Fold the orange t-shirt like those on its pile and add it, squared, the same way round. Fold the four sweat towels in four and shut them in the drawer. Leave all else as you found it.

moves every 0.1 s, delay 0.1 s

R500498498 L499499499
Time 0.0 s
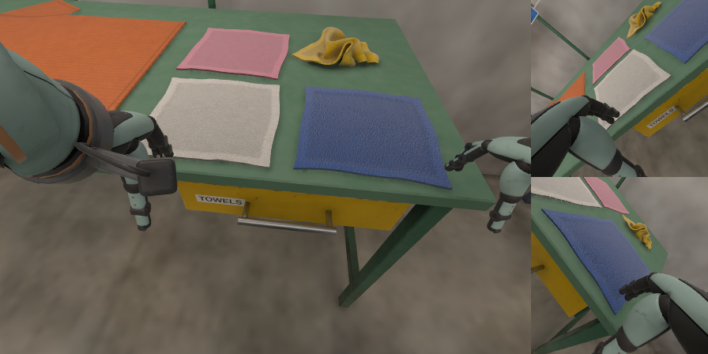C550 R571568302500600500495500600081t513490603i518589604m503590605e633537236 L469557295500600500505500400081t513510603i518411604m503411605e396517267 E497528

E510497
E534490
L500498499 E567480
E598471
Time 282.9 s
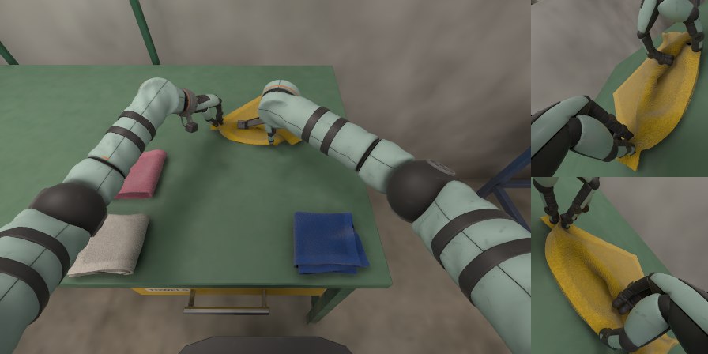C553 R503625378500600500499500600030t513518604i518561605m503561605e556577300 L466622390514597518438523424000t512470606i519457606m503459606e427584295 E500545

hold
R501502498
Rm500501501
hold
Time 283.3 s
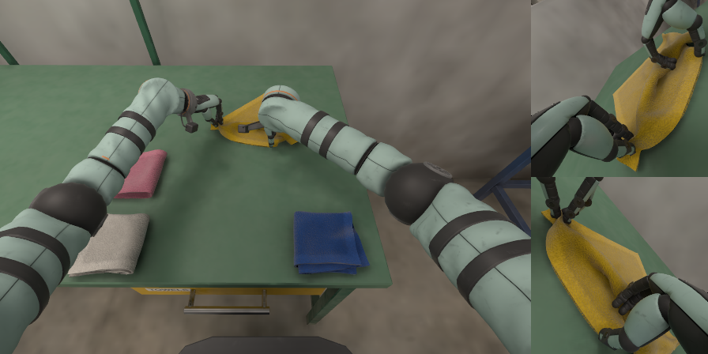C553 R503626378500600501499499600030t513518604i518560605m503560604e556578301 L466622390514597518438523424000t512470606i519457606m503459606e427584295 E500545

Rt500502500i500498500m500499501
Rt500504500i500496500m500497501
hold
Rt500504500i500496500m500496500
Rt500503500i500496500m500496500
Rt500503500i500496500m500496500
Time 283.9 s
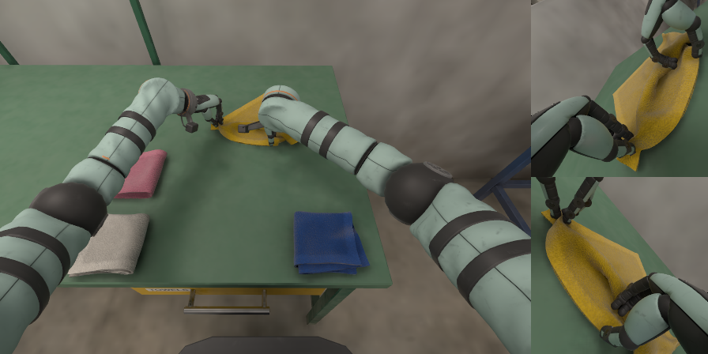C553 R503626378500600501499499600022t513522604i518556605m503557605e556578300 L466622390514597518438523424000t512470606i519457606m503459606e427584295 E500545

Rt500503500i500496500m500496500
Rt500503500i500496500
Rt500503500i500496500m500497501
Rt500503500i500496500m500497501
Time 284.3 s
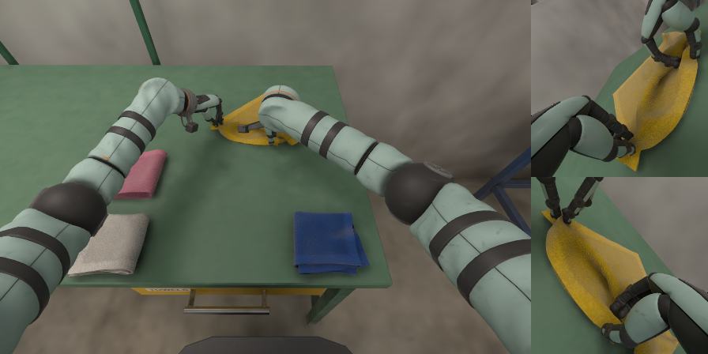C553 R503626378500600501499499600015t513525604i518552605m503553604e556578300 L466622390514597518438523424000t512470606i519457606m503459606e427584295 E500545

Rt500504500i500495500m500497501
Ri500495500m500496501
Rt500504500i500495500m500496501
Rt500504500i500494500m500496501
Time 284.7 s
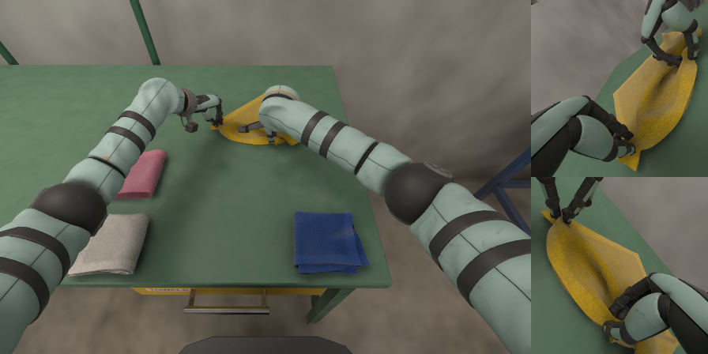C553 R503626378500600501499499600007t513528604i518547606m503549605e556578300 L466622390514597518438523424000t512470606i519457606m503459606e427584295 E500545

Rt500504500i500494499m500496500
Rt500505500i500493498m500495500
Rt500506500i500493498m500495500
Rt500503499i500497499m500501500
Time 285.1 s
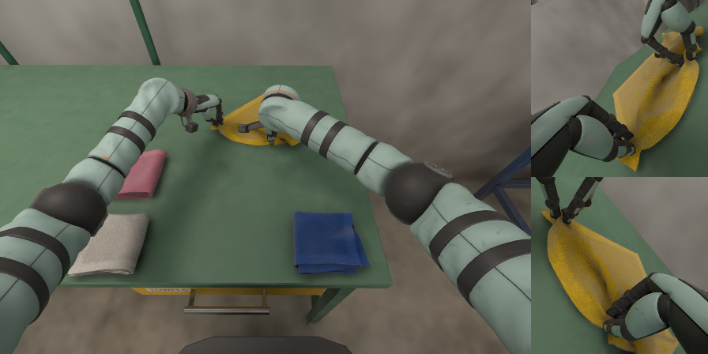C553 R503626378500600501499499600003t513529605i518544606m503545605e556577301 L466622390514597518438523424000t512470606i519457606m503459606e427584295 E500545

Rt501515495i498490496m500497498
Rt502527488i497482492m501492496
Rt504535483i497479489m501489496
Rm501491496
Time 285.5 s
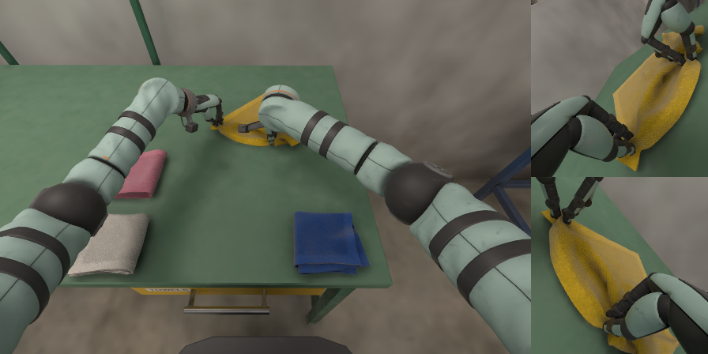C553 R503626378500600501499499600001t513529605i518542605m504543604e556578300 L466622390514597518438523424000t512470606i519457606m503459606e427584295 E500545

hold
hold
R501497497500501500500 L498496497499498500500
R501492496501502500500 L496493494499496501500
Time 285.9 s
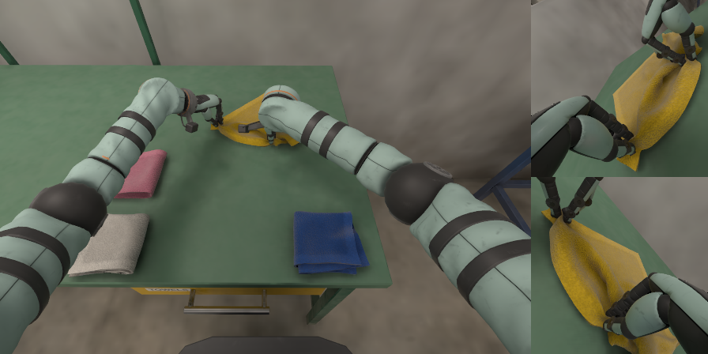C553 R503626378500600500499500600000t513530605i518542606m505542604e556578300 L465622390514598517439522424000t512470606i519457606m503459606e427584295 E500545

R501487494501503500500e506497502 L495491491499493501500
R502484492501503500500e507496502 L494490488498491501500
R503484490502503500500 L493489486497490502500
R503485489502504500500 L493489486498489502500
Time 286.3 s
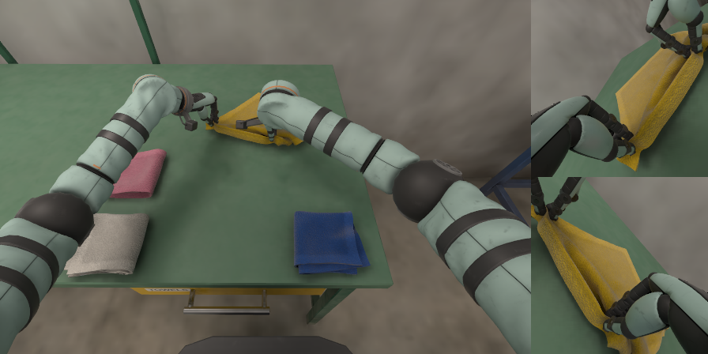C553 R504620375500600503504497600000t513530605i518542606m505542604e560577300 L462618385510598516449518416000t512470606i519457606m503459606e421587291 E500545

R502488489502503500500 L493492485498489501500
R502489489 L492492485497489501500
R503490488501501500500 L493493484497489501500
R504492487501502499500 L493494483497489502500
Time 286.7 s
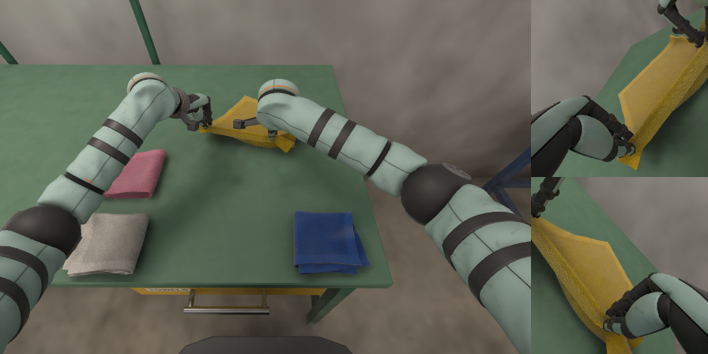C553 R504615370500600505507495600000t513530605i518543606m505543604e563578300 L460615379506599514465515408000t512470606i519457606m503459606e416590287 E500545

R504494486 L493494483497490502500
R504495487501501499500 L493496483498490501500
R504497489 L493497486498492501500
R505499492 L494498490498494502500
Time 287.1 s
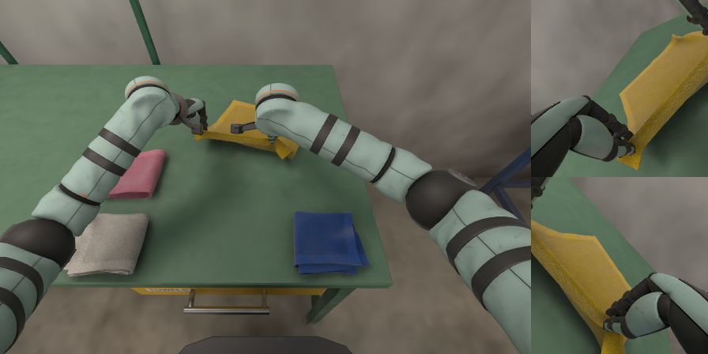C553 R503613365500600507509493599000t513531605i519543606m505543605e565581299 L458613372504599511478512403000t512470606i519457606m503459606e414593284 E500545

R505499496m499491495 L495499495
R505499498
L495499500
L495499500500500501500
hold
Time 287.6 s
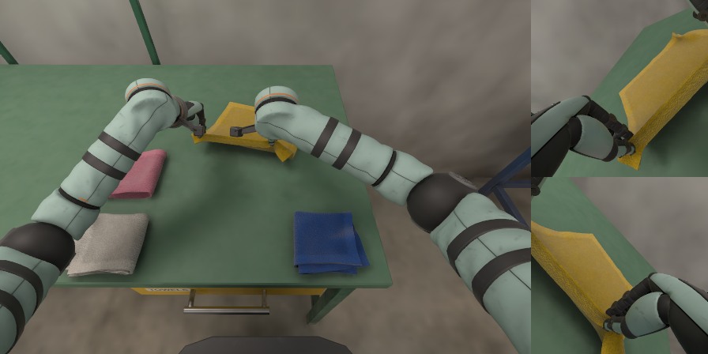C553 R503613364500600507509493599000t513531605i519543606m505543605e565581298 L458613370503599510481511402000t512470606i519457606m503459606e414594283 E500545

L496498499
R503496499 L495496498
R500493498500498499500 L494494496499500501500
R498491497500496499500 L493491493
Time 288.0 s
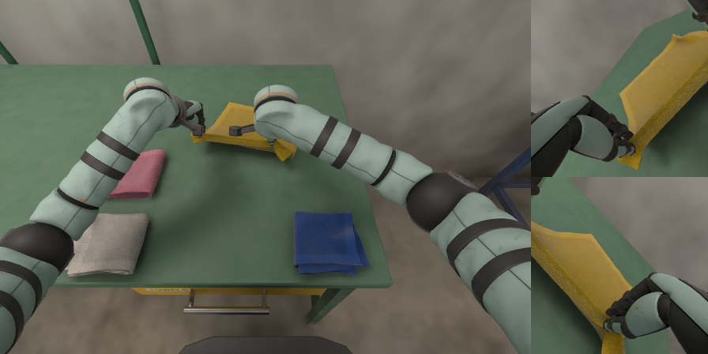C553 R503612363500600507507493600000t513531605i519543606m505543605e565581299 L457612369503599510481510402000t512470606i519457606m503459606e413594283 E500545

R496490496500496500500 L492490490499500501500
R493489494500495500500 L492489487498500501500
R491489493500493499500 L492489485
R491492491500493499500 L491492483498501501500
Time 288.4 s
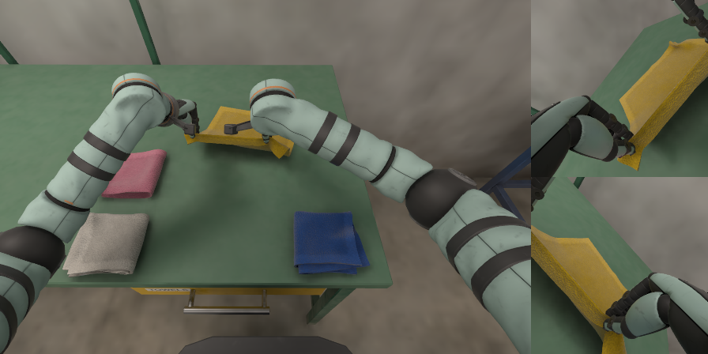C553 R499608361500600507499493600000t513531605i518543606m505543605e564579299 L455608364502600508481509402000t512470606i519457606m503459606e410594281 E500545

R490496488500493500500e500497501 L490496481
R490499486499494500500 L490500479498500501500
R491501484499495500500 L490502479
R492503482499495500500 L491503479
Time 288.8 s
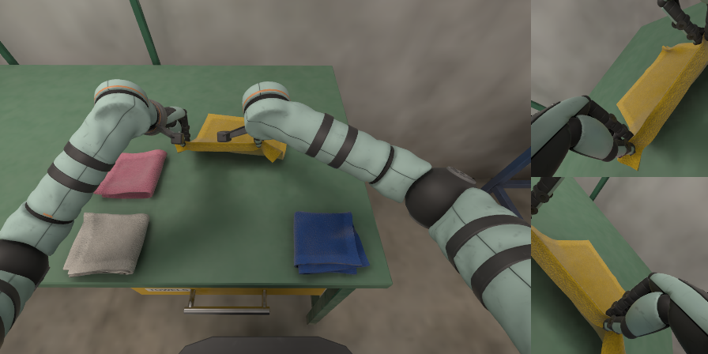C553 R494608356499600506491494599000t513531605i518543606m505543605e564580299 L450608356501600506481507402000t512470606i519457606m503459606e404595276 E500545

R494504482499495500500 L492504479
R496506481499495500500 L494506480498501501500
R497508481499496500500 L496507480
R499510482 L497509480
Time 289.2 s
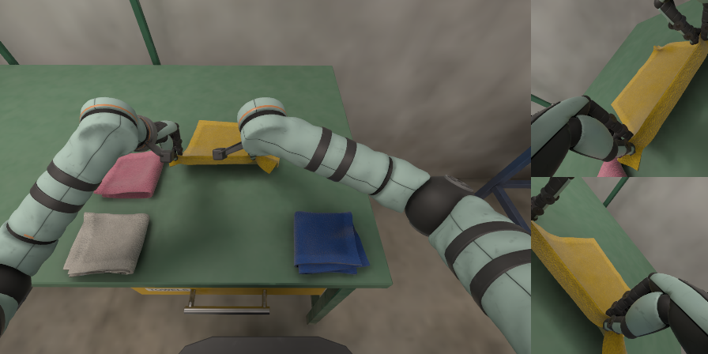C553 R492611348499600505484495599000t514531605i518543606m505542605e565583297 L448611347501600505481505402000t512470606i519457606m503459606e400598269 E500545

R500511482499498500500 L498511480499500500500
R500512482 L499513481498500500500
R501512482499498499500 L499513482
R501513483498499499500 L499513483498501501500
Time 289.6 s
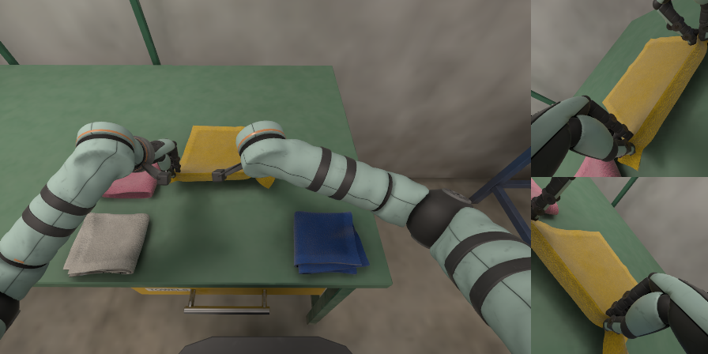C553 R491617340499600504482496598000t514531605i518543606m505542605e567588295 L447617339501600504481504402000t512470606i519457606m503459606e397601262 E500545

R501512485498500500500 L500512484498501501500
R501511486498499500500 L500511486498500501500
R501509488498499499500 L500509489498500501500
R502508490 L500508491
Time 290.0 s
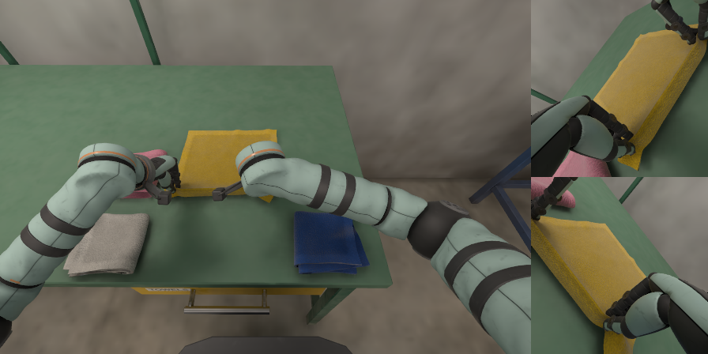C553 R491622335500600501481499598000t514531605i518543606m505542604e567592292 L447622333500600501481501402000t512470606i519457606m503459606e397603257 E500545

R502506492499500500500e502502499 L500506492
R502503495 L500503495499501500500
hold
hold
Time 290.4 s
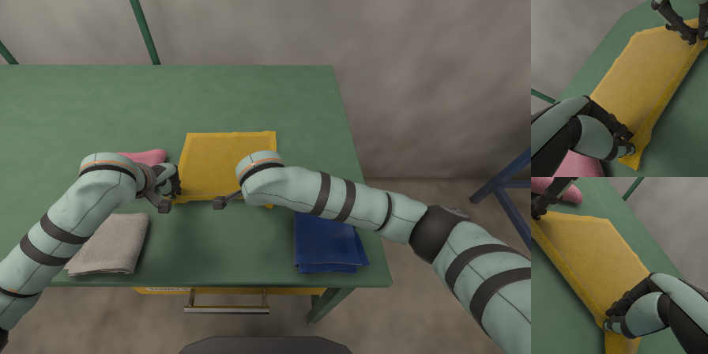C553 R491624332500600500481500598000t514531605i518543606m505542604e568592292 L447624331500600500480501402000t512470606i519458606m503459606e396604255 E500545

hold
R502499500 L501499500 B500501500
R504499500 L502499500 B500502500
R506499500 L504499499 B500504500
R508499499 L506499499 B500506500
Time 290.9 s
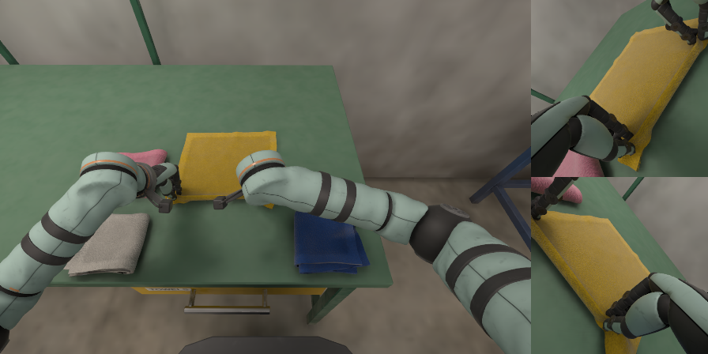C553 R492624332500600500481500598000t514531605i518543606m505542604e568592292 L448624331500600500480500402000t512470606i519458606m503459606e396604256 E500545

R509499499 L507499500 B500508500
R510499500 L509500500 B500510500
R512499500 L510500500 B500511500
R514499500 L512499500 B500512500
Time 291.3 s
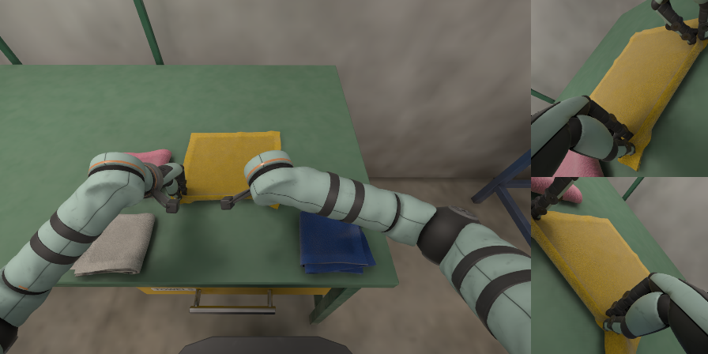C553 R496624332500600500481500598000t514531605i518543606m505542604e572593291 L452624331500600500480500402000t512470606i519458606m503459606e399605257 E500545

R515499500 L514499500 B500513500
R516499499 L514499500 B500514500
R516499499 L514499499 B500515501
R517499500 L515499499 B500516501
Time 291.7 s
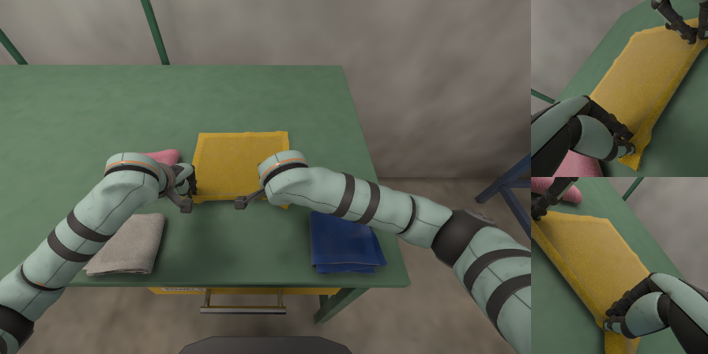C553 R502624332499600500481500598000t514531605i518543606m505542604e578593289 L458624331500600500480500402000t512470606i519458606m503459606e403607260 E500545

R517499500 L516499500 B500516500
R517499499 L515499500 B500516500
R518499499 L515499500 B500515500
R517499500 L516499500 B500515500
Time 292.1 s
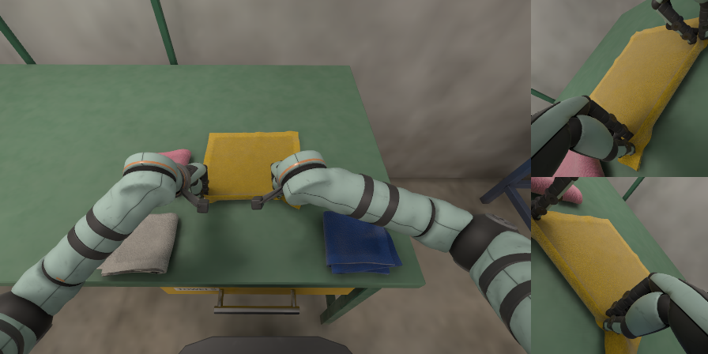C553 R509624332499600500481500598000t514531605i518543606m505542604e584592287 L465624331500600500480501402000t512470606i519458606m503459606e408608263 E500545

R516499500e514494497 L515499499 B500515500
R515499499 L513499499 B500514500
R514499499 L512499500 B500512500
R513500500 L512500500 B500511500
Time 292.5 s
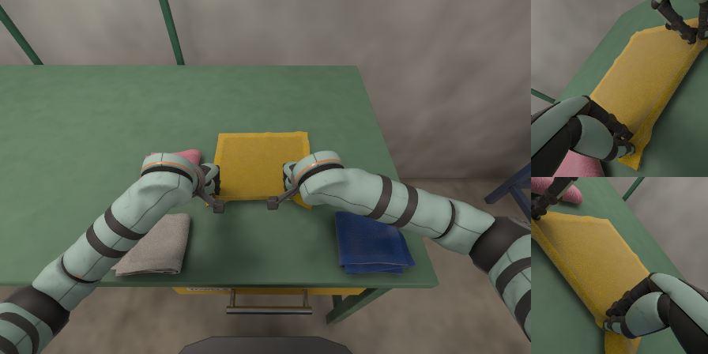C553 R515624333500600500481500598000t514531605i518543606m505542604e590591285 L471624331500600500480501402000t512470606i519457606m503459606e413609266 E500545

R512499500 L511500499 B500510500
R511499500 L508499499 B500509500
R508499500 L506499500 B500507500
R506499499 L505499500 B500505500
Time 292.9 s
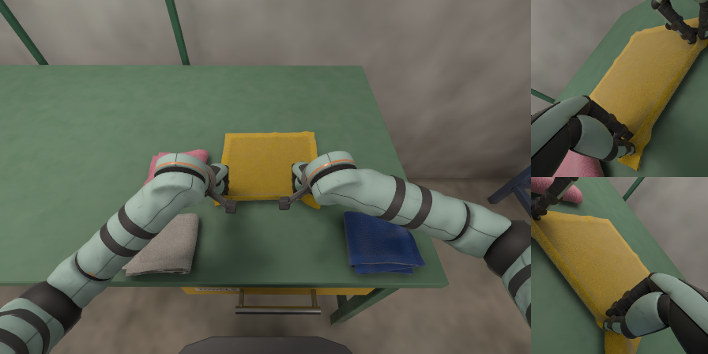C553 R519624333500600500481500598000t514531605i518543606m505542604e594590284 L475624331500600500480501402000t512470606i519457606m503459606e416610267 E500545

R505499499 L504499499 B500503500
R504499500
hold
L500499500
